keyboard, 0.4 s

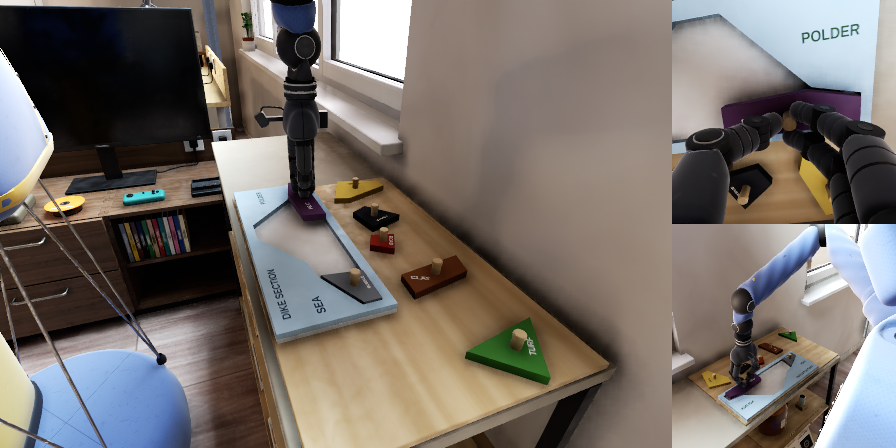R -63 316 698, 0 100 0, -15 0 99, 3, tips 0 -13 177, 15 15 178, -15 10 177. Camera 388, 1 50 86, 100 -1 0

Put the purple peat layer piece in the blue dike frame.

> f8 w4 x3 thumb 0 1 -1 index 0 -1 -1
